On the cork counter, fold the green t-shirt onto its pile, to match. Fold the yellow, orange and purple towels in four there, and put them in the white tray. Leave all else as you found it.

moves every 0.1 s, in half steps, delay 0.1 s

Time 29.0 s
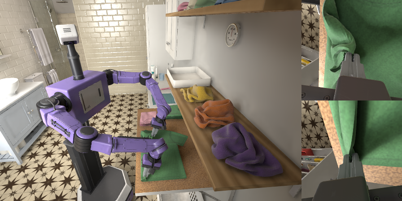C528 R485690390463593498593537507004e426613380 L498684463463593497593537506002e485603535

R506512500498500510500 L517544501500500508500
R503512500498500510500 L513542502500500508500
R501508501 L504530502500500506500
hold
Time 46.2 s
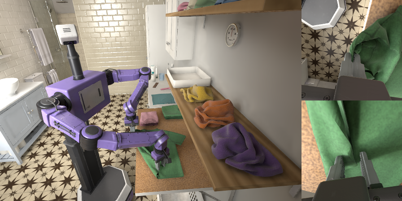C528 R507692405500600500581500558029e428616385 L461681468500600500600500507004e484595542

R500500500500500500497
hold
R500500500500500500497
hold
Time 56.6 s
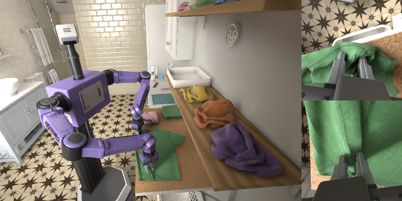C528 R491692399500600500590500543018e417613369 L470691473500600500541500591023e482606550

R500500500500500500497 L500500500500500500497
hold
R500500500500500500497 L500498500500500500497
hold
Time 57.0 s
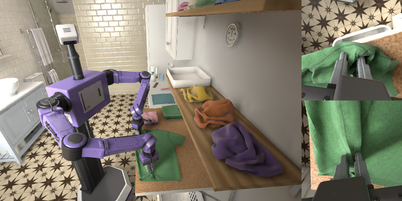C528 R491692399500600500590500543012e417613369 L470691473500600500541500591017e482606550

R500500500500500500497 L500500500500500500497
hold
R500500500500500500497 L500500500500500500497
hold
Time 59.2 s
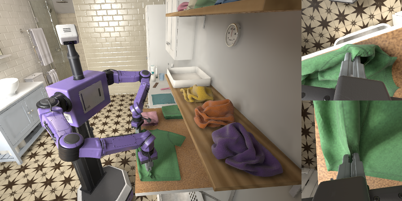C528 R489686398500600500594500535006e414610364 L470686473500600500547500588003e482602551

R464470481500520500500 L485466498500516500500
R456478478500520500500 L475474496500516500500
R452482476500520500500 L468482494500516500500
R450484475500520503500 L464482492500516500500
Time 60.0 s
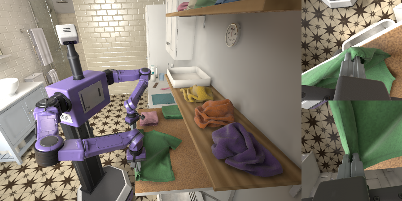C528 R475678390500600500599500513006e401604355 L461678471501600500562500578003e483598548

R481494490 L485494498
hold
hold
hold
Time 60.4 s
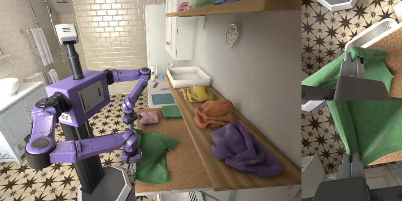C528 R471677388500600500600500507005e397603353 L458676470500600500566500575003e484597547

hold
hold
R499500499
hold
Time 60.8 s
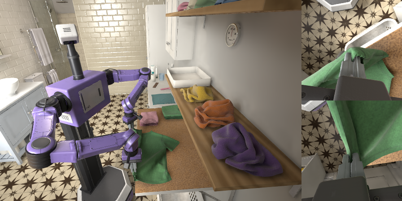C528 R471677388500600500600500507005e397603353 L458677470500600500566500575003e484597547

R500502500 L501500501
R504510499 L508508503
R507520499 L517518504
R513534499 L527530503
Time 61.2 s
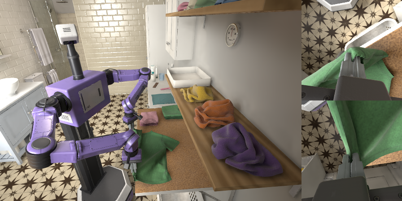C528 R471677388500600500600500507005e397604353 L459677471500600500566500575003e484598547

R516544499 L535536503
R517548501 L541540504
R517546501 L539540505e497526511
R514540501 L534534502e498520510
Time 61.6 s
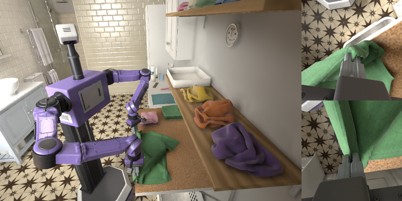C528 R474686388499600500600500507005e401607355 L466685471500600500566500575003e483601548

R510530499499500499500 L525526501499500499500
R507518499 L515514502
R501508499
hold
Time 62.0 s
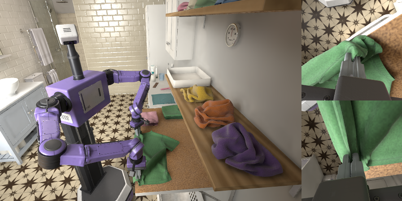C528 R476690388500600500600500507005e402609356 L469688472500600500566500575003e483603549

hold
L500500500
hold
R500496500499500501521 L500498500500500500523
R501490501 L499492499
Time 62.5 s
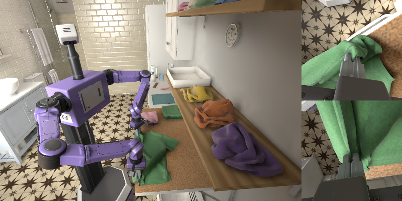C528 R475690388500600500600500507005e402609356 L469688472500600500566500575003e483603549

R501482501 L500484497501502501500
R504474502 L500476497501506501500
R503468500 L501472499500508500500
R506466500e497492497 L500468500500508500500
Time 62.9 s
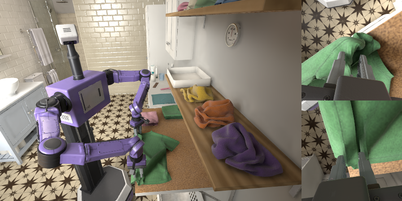C528 R476687388500600499600500507026e403608356 L469685471500600500567500574026e483602549

R504466502 L500468500500506500500
R506466500500502500500 L501468501500506500500
R503468500 L503470500500506500500
R503474500 L500474500500506500500
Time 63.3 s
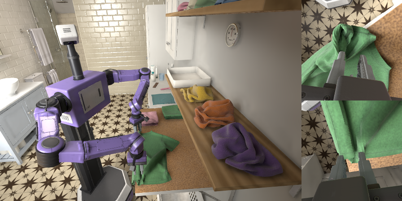C528 R477680388500600499600500506026e402605356 L469679471500600500571500571026e483598550

R500482500 L500482500
R501490499 L500490500
hold
hold
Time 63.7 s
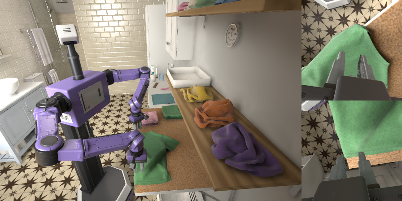C528 R477678388500600499600500506026e402604355 L469676471500600500572500569026e483597550

hold
hold
hold
hold
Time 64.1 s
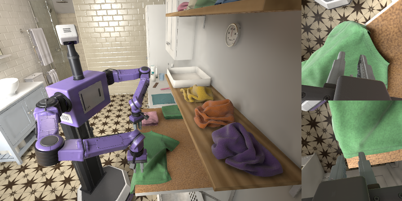C528 R477678388500600499600500506026e402604355 L470676471500600500572500570026e483596550

hold
hold
R499498501
Re499506499 Le500504500
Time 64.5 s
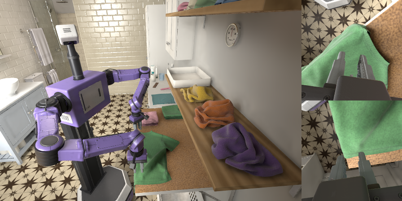C528 R477678388500600499600500506026e402604355 L470676471500600500572500569026e483597550

R500498500
Re499516499 L500498500e500510503
Re497516497 Le500514503
Re497520497 Le498518504
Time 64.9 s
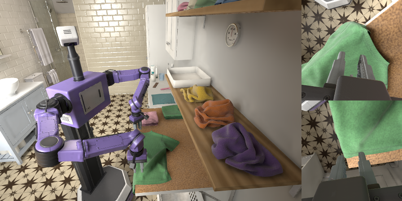C528 R477678388500600499600500506026e402606355 L470676471500600500572500569026e483598551

R500498500e497520497 Le498518507
Re497522497 Le497518506
Re497524497 Le497524506
Re497526497 Le497526506
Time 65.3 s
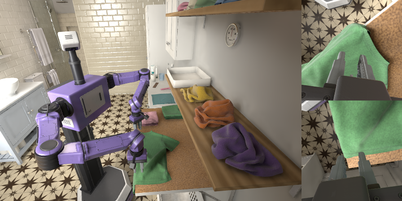C528 R477677388500600499600500506026e402609355 L470676471500600500572500569026e482600552

Re499524499 Le497524506
Re499522499 L500498500e497522503
Re499520499 Le497520503
Re499520499 Le497520503
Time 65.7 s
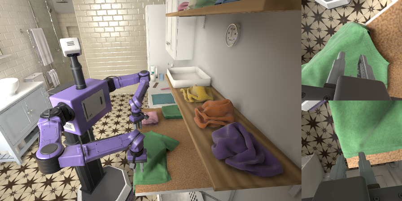C528 R477677388500600499600500506026e401613354 L470676471500600500572500570026e482605553

Re500518500 Le496518501
Re500522500 Le496522501
Re499524501 Le496524501
Re499524501 Le494524503
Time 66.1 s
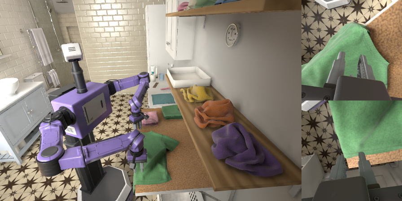C528 R477677388500600499600500506026e401618354 L470676471500600500572500569026e481609554

Re499526501 Le494526503
Re499528501 Le494528503
Re500528503 L500500500e494528503
Re500528503 Le496528501
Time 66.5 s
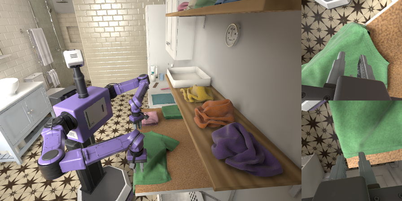C528 R477677388500600499600500506026e400623354 L469676471500600500572500569026e480614554

Re500526503 Le494526500
Re500524503 Le494524500
R500502500e500520503 L500502500e494520500
Re500514503 Le497516500
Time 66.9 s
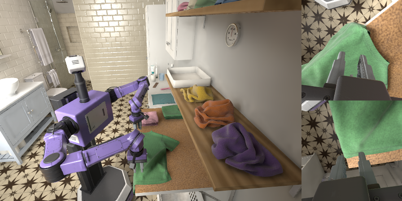C528 R477677388500600499600500506026e400626355 L470676471500600500572500569026e479618555

Re501510501 Le499512499
hold
Re501506501 Le499504499
hold
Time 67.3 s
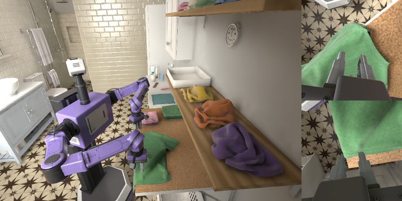C528 R477677388500600499600500506026e400628355 L470676471500600500572500569026e479620555

hold
hold
hold
B503500500
B512500500
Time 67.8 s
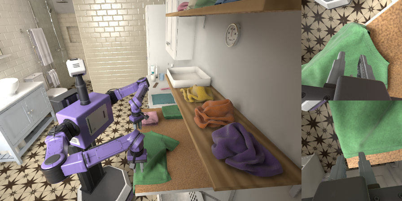C528 R477677388500600499600500506026e401629355 L470676471500600500572500569026e479620555

B528500500
B543500500
B554500500
B558500500
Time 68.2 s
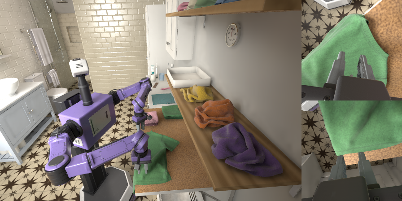C528 R488677384500600499600500506026e415629349 L481676467500600500572500569026e493620549

B556500500
B548500500
B535500500
B519500500
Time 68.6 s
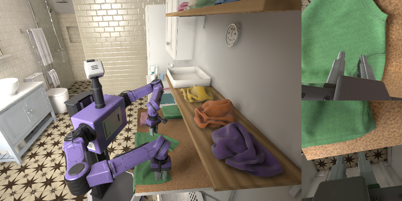C528 R509678375499600499600501506026e434629342 L502677458500600500572500569026e512620541

hold
hold
hold
hold
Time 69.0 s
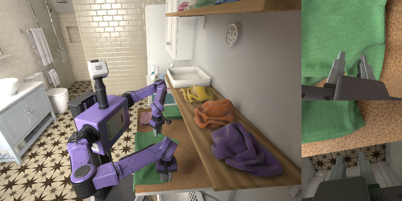C528 R512677374500600499600500506026e435629341 L504676457500600500572500569026e513620541

hold
Le503508500
Le510534499
Le516560497
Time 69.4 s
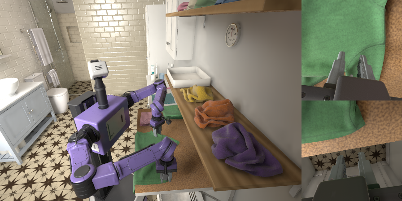C528 R512678374500600499600501506026e435629341 L504677457500600500572500569026e513620541

Le517576492
Le515578487
Le512578484
Re500498500 Le509576483
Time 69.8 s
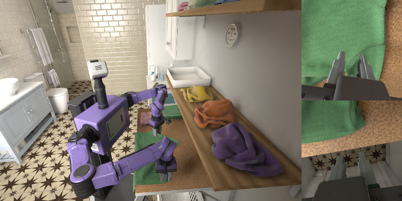C528 R512678374500600499600500506026e435629341 L504676457500600500572500569026e516636539

Le505574479
Le503570479
Le501558483
hold
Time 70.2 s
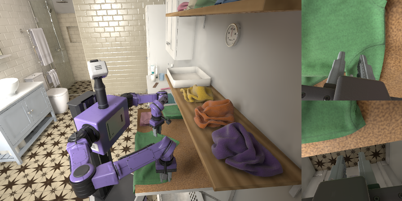C528 R512678374500600499600500506026e435628341 L504676457500600500572500570026e517648536

hold
hold
hold
R503502506500500500497 L511508501500506500497
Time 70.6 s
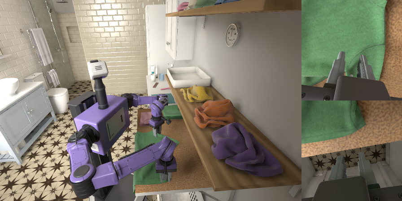C528 R512678374500600499600500506026e435629341 L504676457500600500572500570026e517649536

R502508511500498500500 L526518499500514500500
R505512520500496500497 L543530497500522500500
R504516526 L555536496500528500500
R506518527500496500500 L561540496501530499500
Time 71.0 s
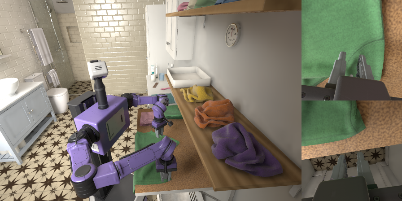C528 R512679377500600499600500508022e436629342 L510681457500600500579500561023e517650537

R504520529500496500500 L562540498501532499500
R506518527500494500500 L558534496500532500500e499506501
R506518527501494499500 L557526497500532500500e499506501
R507518529501494499500 L555520496499532499500
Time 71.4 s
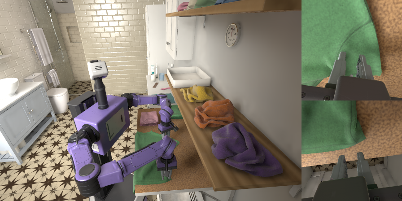C528 R513682381500600499599501510022e438630343 L520687456500600501589500546023e516650538

R505518530 L557518495499532499500
R505518530500496500500 L561514493499532499500
R506518527500496500500e515514508 L567510494500532500500
R504516523500496500500 L564504496499528499500
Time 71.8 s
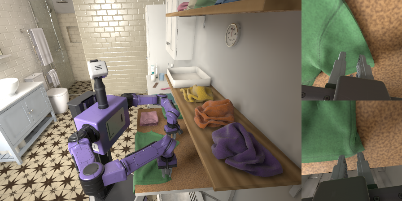C528 R514686387500600500599500514022e442631345 L532690455500600500597500525023e517649536

R505512517500496500500 L551502497500522500500
L531500499
hold
R499500501 L503500500
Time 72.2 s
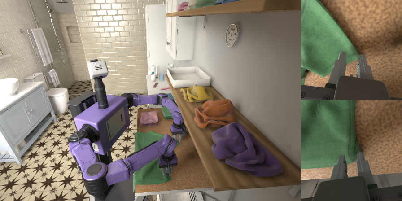C528 R515688389500600499599500515022e443632346 L539690455500600501599500516023e517648535

hold
hold
R500514500 L497510500499502499500
R501526499501500499500 L494518500
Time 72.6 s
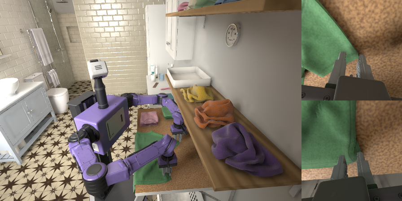C528 R515688390500600500599500515022e443633346 L539690455500600500599500515023e517648535

R500532500 L494524500
R499526499 L497520500
R499518499 L499516501
R500510500 L499512501
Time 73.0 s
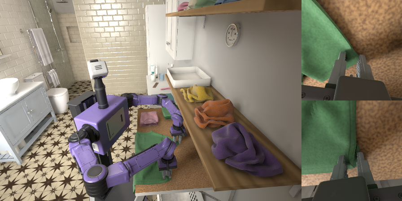C528 R515693389500600500599500515022e443634346 L538694455500600500599500515023e517650536

R500506500 L500506500500500500497
hold
hold
hold
hold
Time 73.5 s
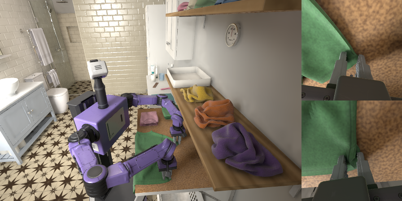C528 R515694389500600500599499515022e443635345 L538695455500600500599500515020e517650536

hold
R500500500500500500495 L500504500500500500495
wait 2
L501504501500500500495
R501500501501500501495
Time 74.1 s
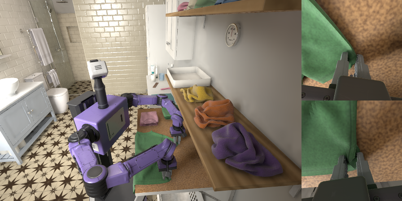C528 R515694389501600500599499515017e443635345 L538695455500600500599500515011e517650536

L501504501500500500497
R501500501500500500497
L500504500500500500497
R500500500500500500497
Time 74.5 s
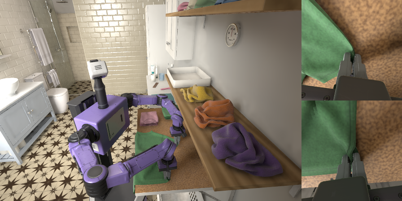C528 R515694390500600501599500515008e443635346 L538695455501600500599500515007e517650536

hold
R501500499
L500504500500500500497
R500500500500500500497
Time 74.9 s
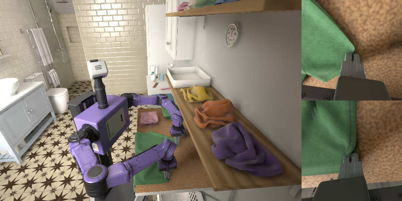C528 R515694390500600501599500515003e443635346 L538694455501600500599499515002e517650536

R500500500
L501504501501500501505
R501500499500500500505
hold
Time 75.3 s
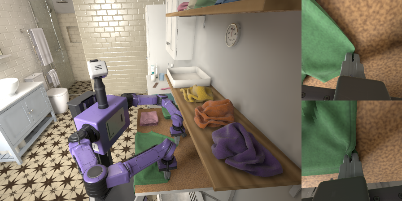C528 R515694389500600501599500515002e443635346 L538694455500600500599500515002e517650536

hold
hold
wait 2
R504498502500500497490 L504502502500500494490
R508494500500502492500 L506498503500500492500
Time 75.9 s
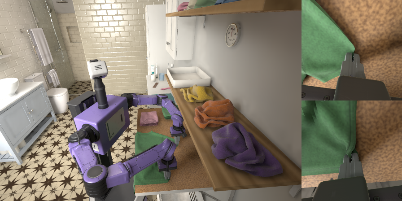C528 R515694389500600501599500515003e443635346 L538694455500600500599500515002e517650536

R516490499501502486500 L510492505501500486500
R520488498502502482500 L514486506502502482500
R527488500503502479500e490514492 L517484509504502480500
R530488500503502479500 L519486510504502480500
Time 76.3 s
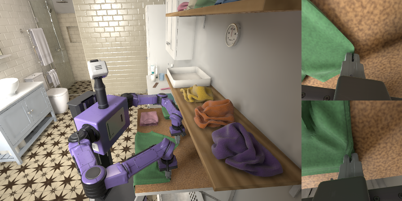C528 R518692389508600501599491514002e442635345 L540693456509600501599491514002e517649537

R535492500501502477500 L525490513503502479500
R541494501501502477500 L530494516503502479500
R542498502501502477500 L534496517503502479500e496498514
R545496502504502478500 L534496517503502479500e497502511
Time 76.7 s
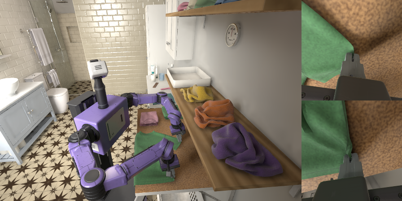C528 R524691389521598502597478513002e441637344 L544691458521598502597478513002e516647539

R545496502504502478500 L533496516503502479500
R544496501504502478500 L533494516503502479500
R542496502501504477500 L533496516503502479500
R542496502501504477500 L533494516503502479500
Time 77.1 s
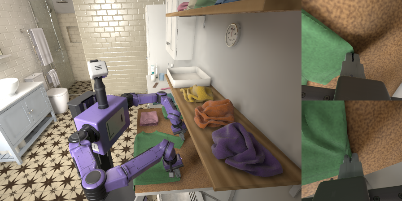C528 R532690390534594504593466511002e441639344 L550691461534594504593466511001e516647541

R544496504501502477500 L533496516503502479500
R547496504503502479500e507518505 L534496517503502479500e497496508
R551498506504502480500 L542498516501502480500e495502512
R555498507502502482500 L547496517501502483500e495502512
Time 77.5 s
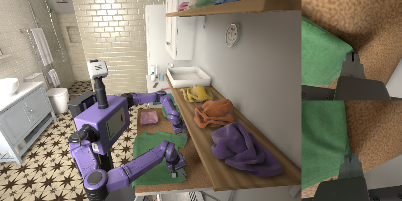C528 R541689391547588505588453509002e443642345 L557690464547588505588453509001e515646544

R558498507501504483500 L551498518501502483500e495506510
R558498507501504483500 L554498518501504483500
R559498506501504483500 L553498517501504483500
R558498507501502483500 L553498517501504483500
